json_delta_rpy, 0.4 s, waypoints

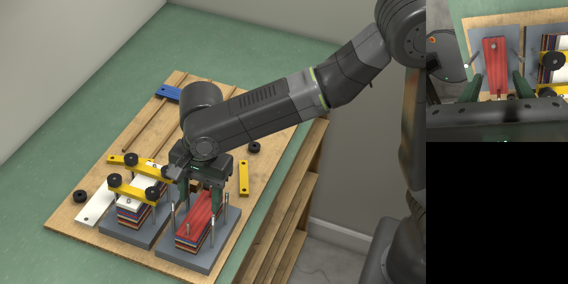R 495 152 118, 0 0 -100, 100 0 0, 56. Base. Camera 153 911 1008, 29 -69 -66, -91 -41 3

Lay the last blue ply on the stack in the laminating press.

{"arm": {"position": {"x": -0.6, "y": -0.1, "z": 32.8}, "rotation": {"roll": 0.0, "pitch": 0.1, "yaw": 0.0}}, "base": {"forward": 0.2, "left": -0.1, "turn_left": 0.0}}
